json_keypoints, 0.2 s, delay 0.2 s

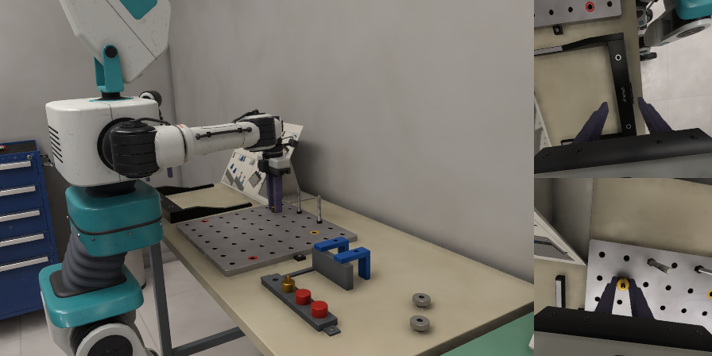R 543 45 893, 0 0 -100, -6 -100 0, 27. L 280 373 980, 0 0 -100, -100 3 0, 69. Base. Camera -185 -1121 1337, 50 83 -24, 85 -53 -5
{"right": {"points": [542.7, 44.9, 1012.5, 544.0, 68.2, 892.5, 541.4, 21.3, 892.6]}, "left": {"points": [279.9, 373.9, 1099.6, 235.7, 374.5, 979.6, 324.3, 372.0, 979.7]}, "base": [0.0, 0.0, 0.000]}

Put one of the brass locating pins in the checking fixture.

{"right": {"points": [542.6, 45.1, 1010.5, 544.3, 75.8, 890.5, 540.9, 13.9, 890.6]}, "left": {"points": [279.8, 373.8, 1099.7, 235.7, 374.5, 979.6, 324.2, 372.0, 979.8]}}
